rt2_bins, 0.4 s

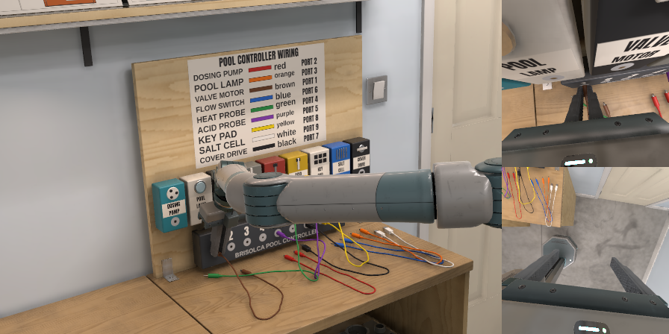R 422 -378 561, 0 0 -100, 0 -100 0, 128. L 815 430 67, 41 -1 -91, -1 -100 1, 11. Base. Camera -642 1185 783, 82 -49 -29, -53 -85 -5

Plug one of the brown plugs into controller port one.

0 128 128 128 128 128 128 0 125 128 128 129 128 128 255 128 128 128
